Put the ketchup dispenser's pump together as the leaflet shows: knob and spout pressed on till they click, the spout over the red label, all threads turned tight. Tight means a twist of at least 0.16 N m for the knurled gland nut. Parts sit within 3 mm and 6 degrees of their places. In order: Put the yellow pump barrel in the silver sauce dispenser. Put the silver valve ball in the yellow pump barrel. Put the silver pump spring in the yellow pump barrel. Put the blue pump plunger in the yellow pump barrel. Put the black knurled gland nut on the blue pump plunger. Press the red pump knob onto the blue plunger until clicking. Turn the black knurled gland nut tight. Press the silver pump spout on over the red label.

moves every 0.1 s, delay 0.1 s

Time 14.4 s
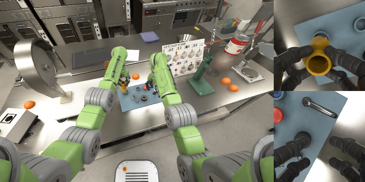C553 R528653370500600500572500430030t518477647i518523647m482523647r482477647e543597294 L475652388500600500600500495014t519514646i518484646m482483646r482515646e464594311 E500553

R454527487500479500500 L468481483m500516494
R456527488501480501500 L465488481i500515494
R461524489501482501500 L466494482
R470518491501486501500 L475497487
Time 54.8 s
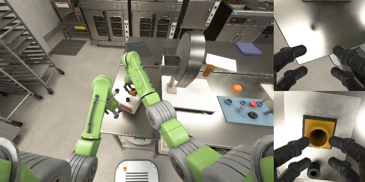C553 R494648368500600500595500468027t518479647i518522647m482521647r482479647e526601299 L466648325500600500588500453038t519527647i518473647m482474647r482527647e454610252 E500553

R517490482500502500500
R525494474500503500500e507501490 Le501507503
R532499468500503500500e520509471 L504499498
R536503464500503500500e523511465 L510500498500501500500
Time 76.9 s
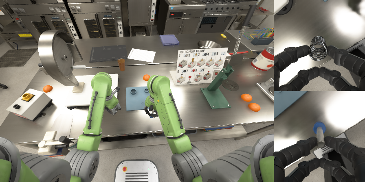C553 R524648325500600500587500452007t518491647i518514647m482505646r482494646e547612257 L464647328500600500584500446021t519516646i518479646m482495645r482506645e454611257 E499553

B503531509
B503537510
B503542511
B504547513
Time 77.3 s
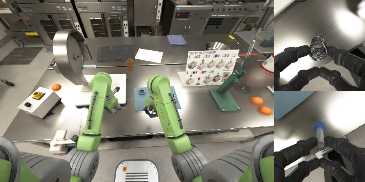C553 R524648325500600500588500452007t518491647i518514647m482505646r482494646e550612256 L465647328500600500584500446021t519516646i518479646m482495645r482506645e456611256 E500553

B504551514
R498499499 B504555515
B504558516
B505560517
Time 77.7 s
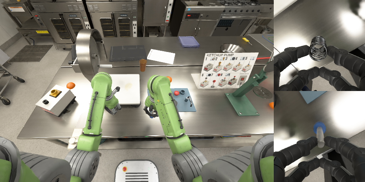C553 R524648325500600500587500452007t518491647i518514647m482505646r482494646e550612256 L465647328500600500584500446021t519516646i518479646m482495645r482506645e457611256 E499553

B505562518
B505564518
B504564518
B504564517
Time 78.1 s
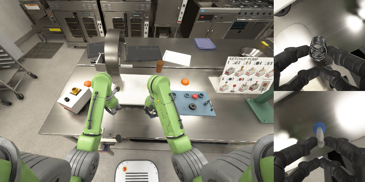C553 R524648325500600500587500452007t518491647i518514647m482505646r482494646e551612256 L465647328500600500584500446021t519516646i518479646m482495645r482506645e458611256 E500553

B505563517
B505561517
B504559517
B504557516
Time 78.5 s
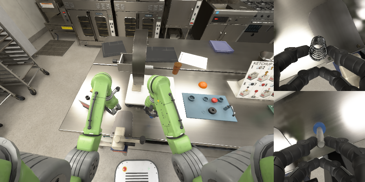C553 R525648325500600500587500452007t518491647i518514647m482505646r482494646e552611256 L465647328500600500584500446021t519516646i518479646m482495645r482506645e459611256 E500553

B504553514
B504548513
B504544513
B503540511
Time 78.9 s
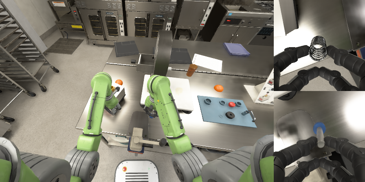C553 R525648325500600500587499452007t518491647i518514647m482505646r482494646e551611256 L465647328500600500584500446021t519516646i518479646m482495645r482506645e458611256 E500553

B502534509
B502528508
B502522506
B502516504
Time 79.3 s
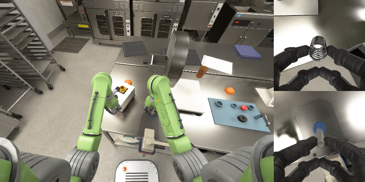C553 R525648325500600500587499452007t518491647i518514647m482505646r482494646e550612256 L466647328500600500584500446021t519516646i518479646m482495645r482506645e457611256 E500553

Rt500512495i500479490 B501509503
hold
hold
hold
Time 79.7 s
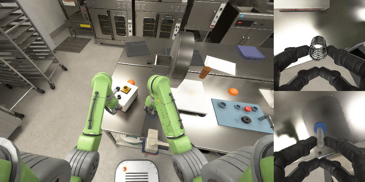C553 R525648325500600500587500452007t518491648i518513647m482505646r482494646e549611256 L466647328500600500584500446021t519516646i518479646m482495645r482506645e456611256 E500553

hold
hold
hold
L500498505
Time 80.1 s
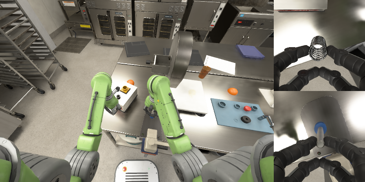C553 R524648325500600500587500452007t518491648i518513647m482505646r482494646e547612257 L465647328500600500584500446021t519516646i518479646m482495645r482506645e454611257 E500553

L503495512t499488495i501517494
L507491523
L510487533
L512484542
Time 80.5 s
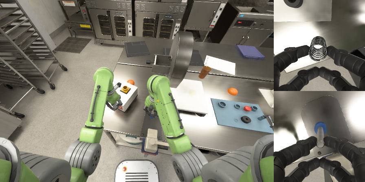C553 R524648325500600500587500452007t518491648i518513647m482505646r482494646e548612257 L467645336500600500584500446021t518516646i518479646m482495645r482506645e456609263 E500553

L513482547
L514483550
L514485550
Re500501501 L513489547e509477543
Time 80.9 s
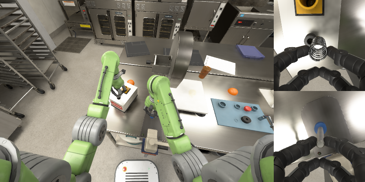C553 R524648325500600500587500452007t518491648i518513647m482505646r482494646e548612256 L472638357500600498584499446021t518516646i518479646m482495645r482506645e459601283 E500553

L511493541
L508496530
L505498519
L502498509
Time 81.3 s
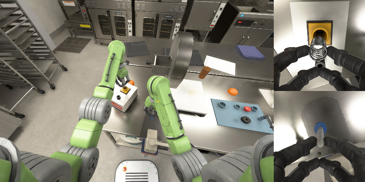C553 R524648325500600500588500452007t518491648i518513647m482505646r482494646e548613256 L476637373500600498584499446021t518516646i518479646m482495645r482506645e463593299 E500553

hold
L500499499
hold
hold
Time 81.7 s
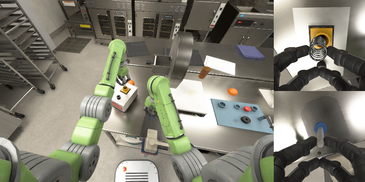C553 R524648325500600500587500452007t518491648i518513647m482505646r482494646e548613256 L477637375500600500584500446021t518516646i518479646m482495645r482506645e463592301 E500553

L501501497
L501504495501500500500
L502507494t501488495i499517494
L502508494501500500500i499517494
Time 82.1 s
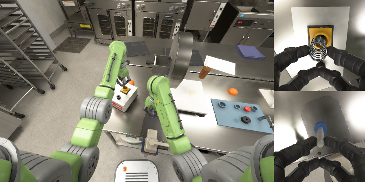C553 R524648325500600500587500452007t518491648i518513647m482505646r482494646e548612256 L477638374500600501584500446021t518516646i518479646m482495645r482506645e463594300 E500553

L501509495i499517494
L500509497i499517494
L500509498i499517494
L500508499i499517494
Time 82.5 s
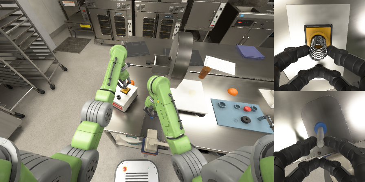C553 R524648325500600500587500452007t518491648i518513647m482505646r482494646e548612256 L478642373500600501584501446021t519516646i518479646m482495645r482506645e463597298 E500553

L500505499i499517494
L500502499i499517494
Li499517494
Li499517494
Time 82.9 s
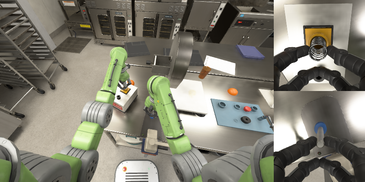C553 R524648325500600500587500452007t518491648i518513647m482505646r482494646e548613256 L478645373500600501584501446021t519516646i518479646m482495645r482506645e463598298 E500553

Li499517494
Li499517494
L500500499i499517494
L500503499i499517494
L500506499i499517494
L500509498i499517494
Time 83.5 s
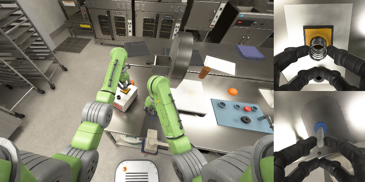C553 R524648325500600500587500452007t518491648i518513647m482505646r482494646e548613256 L478645373500600501584501446021t519516646i518479646m482495645r482506645e463599298 E500553

L500511498i499517494
L500509498i499517494
L500506499i499517495
Li499517494
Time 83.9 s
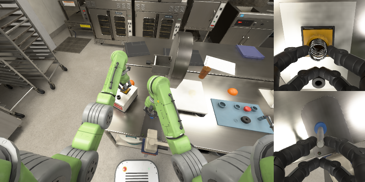C553 R524648325500600500587500452007t518491648i518513647m482505646r482494646e548613256 L478650373500600501584501446021t519516646i518479646m482495645r482506645e463601297 E500553

L500500499i499517494
Li499517494
Li499517494
Rt500513494i500480491 Li499517494
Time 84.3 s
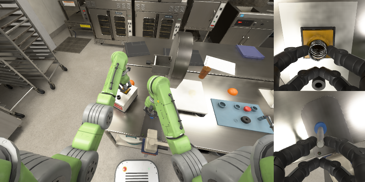C553 R524648325500600500587500452007t518491648i518513647m482505646r482494646e548613256 L478650373500600501584501446021t519516646i518479646m482495645r482506645e463602297 E500553

Li499517494
Li499517494
Li499517494
Li499517494
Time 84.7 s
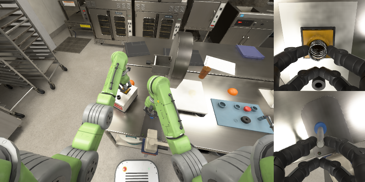C553 R524648325500600500587500452007t518491648i518513647m482505646r482494646e548613256 L478650373500600501584501446021t519516646i518479646m482495645r482506645e463602297 E500553

Li499517494
Li499517494
Li499517494
hold
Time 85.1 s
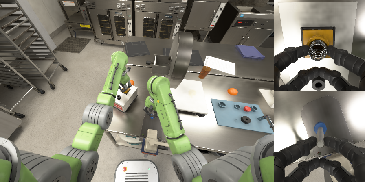C553 R524648325500600500587500452007t518491648i518513647m482505646r482494646e548613256 L478650373500600501584501446021t519516646i518479646m482495645r482506645e463602297 E500553

hold
hold
Lt500491497i499513496m500511495r500489495
Lt500497499i500505499m500504499r500496499
Lt500501500i500499500m500499500r500501500
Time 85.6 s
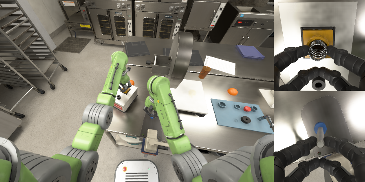C553 R524648325500600500587500452007t518491648i518513647m482505646r482494646e548613256 L478650373500600501584501446022t519516646i518479646m482495645r482506645e463602297 E500553

Lt500501500i500499500m500499500r500501500
Lt500502500i500498500m500498500r500502500
Lt500502500i500498500m500498500r500502500
Lt500506500i500494500m500493500r500507500
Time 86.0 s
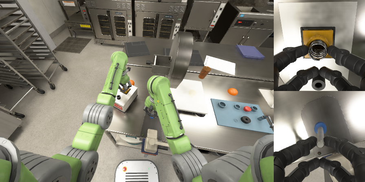C553 R524648325500600500587500452007t518491648i518513647m482505646r482494646e548613256 L478650373500600501584501446026t519519647i518476647m482492646r482508646e463602297 E500553

Lt500509500i500492500m500483500r500517500
Lt500506500i500494500
Li500498500m500488501
Li500502500r500506501
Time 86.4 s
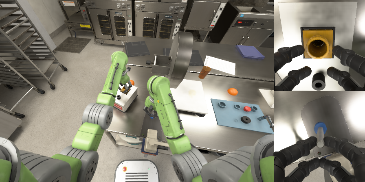C553 R524648325500600500587500452007t518491648i518513647m482505646r482494646e548613256 L478650373500600501584501446041t519526647i518470647m482478646r482522646e463602297 E500553

Li500504500
Li500504500
Lm500499500
hold
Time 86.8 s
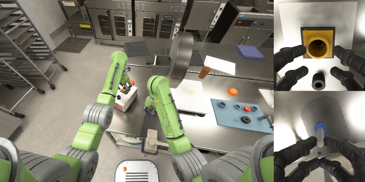C553 R524648325500600500587500452007t518491648i518513647m482505646r482494646e548613256 L478650373500600501584501446037t519526647i518473647m482475647r482526647e463602297 E500553

hold
L500498498
L499495498
R499499499 L498491496
R496497503 L495488489
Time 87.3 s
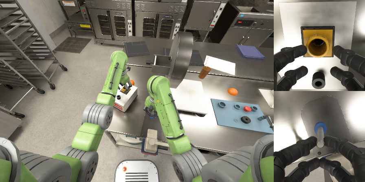C553 R524648325500600500587500452007t518491648i518513647m482505646r482494646e548613256 L478649373500600501584501446037t519526647i518474647m482474647r482526647e463601297 E500553

R491494508 L491488480e495504486
R483490516 L485491468
R476486523 L479494458
R469480529 L476498452
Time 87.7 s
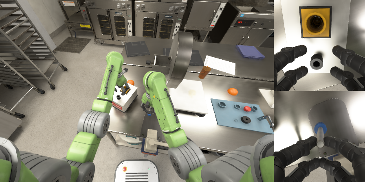C553 R519646330500600499587499452007t518491648i518513647m482505646r482494646e545610261 L473645362500600502584501446037t519526647i518474647m482474647r482526647e461603289 E500553

R466476533 L476501450498500500500e488510459
R466474535 L476505450e489515459
R466472535 L476508451e490515459
R466472534e477470536 L478509455e492513463
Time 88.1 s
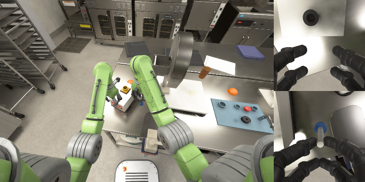C553 R505636345501600498587498452007t518491648i518513647m482505646r482494646e536601279 L463645341500600503584501446037t519526647i518474647m482474647r482526647e456608270 E500553

R467473534 L482508460e495509467
R466478535e476472535 L487506469497500501500e497506477
R466484535e475477534 L491504479e498502486
R468490534e476483532 L495502489e499498493
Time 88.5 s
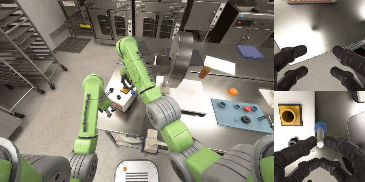C553 R489626361501600498588498452007t518491648i518513647m482505646r482494646e525587295 L456648326500600501584501446037t519526647i518474647m482474647r482526647e454613254 E500553

R472496530 L499501496499500500500
R480498521
R488498512
R495498504
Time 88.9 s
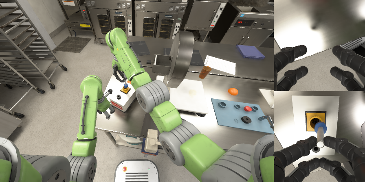C553 R479624371501600498587498452007t518491648i518513647m482505646r482494646e516579307 L455648324500600500584500446037t519526647i518474647m482474647r482526647e454613251 E500553

hold
hold
L501499499
hold
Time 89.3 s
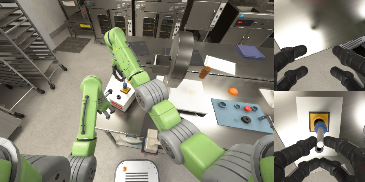C553 R477623373500600500587500452007t518491648i518513647m482505646r482494646e515579308 L455648324500600500584500446037t519526647i518474647m482474647r482526647e453612252 E500553

hold
R502499500
L502499499
R502499499
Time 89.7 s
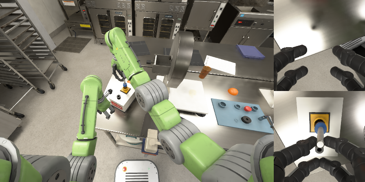C553 R478624373500600500587500452007t518491648i518513647m482505646r482494646e515579308 L455648324500600500584500446037t519526647i518474647m482474647r482526647e453612252 E500553

hold
hold
Rt500514493i500481492
R501500499
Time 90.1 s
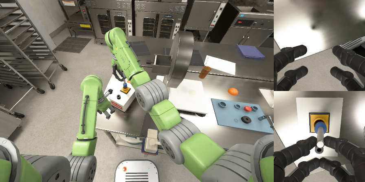C553 R478624373500600500587500452007t518491648i518513647m482505646r482494646e515579308 L455648324500600500584500446037t519526647i518474647m482474647r482526647e453612252 E500553

R501502499501500501500
R501504498
R502507498501500501500
R502508498501500501500
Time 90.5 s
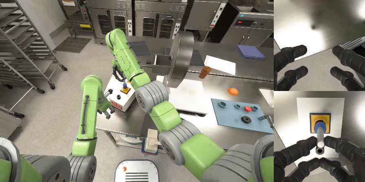C553 R478625373499600501587501452006t518491647i518514647m482505646r482494646e516581308 L455648324500600500584500446037t519526647i518474647m482474647r482526647e453612252 E500553

R501508499
R501508499
R501507499
R501505498
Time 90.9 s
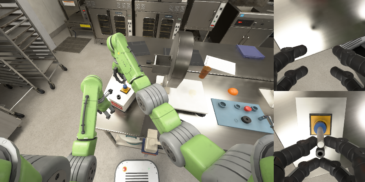C553 R478629373499600501587502452006t518491647i518514647m482505646r482494646e516585307 L455648324500600500584500446037t519526647i518474647m482474647r482526647e453612252 E500553

R501503498
hold
hold
R501500499
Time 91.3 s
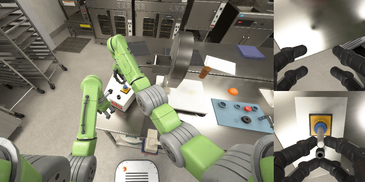C553 R478631373499600501587502452006t518491647i518514647m482505646r482494646e516586307 L455648324500600500584500446037t519526647i518474647m482474647r482526647e453612252 E500553

hold
hold
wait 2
R502498497
hold
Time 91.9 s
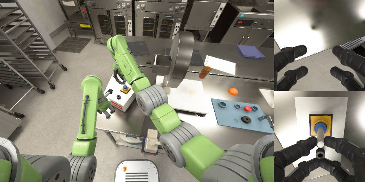C553 R478631373499600501587502452006t518491647i518514647m482505646r482494646e516586307 L455648324500600500584500446037t519526647i518474647m482474647r482526647e453612252 E500553

R501498498
hold
R501499499
R501500499
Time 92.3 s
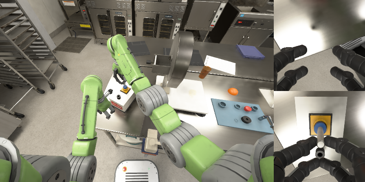C553 R478631373498600501587502452006t518491647i518514647m482505646r482494646e516586307 L455648324500600500584500446037t519526647i518474647m482474647r482526647e453612252 E500553

R501503499
R501506498
R502511498
R501513499
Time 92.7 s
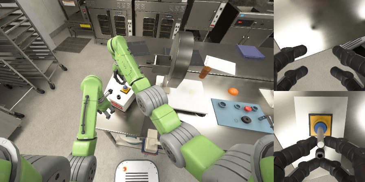C553 R478632373499600501587502452006t518491647i518514647m482505646r482494646e516587307 L455648324500600500584500446037t519526647i518474647m482474647r482526647e453612252 E500553

R501512499
R501509498
R501506498
R501504499
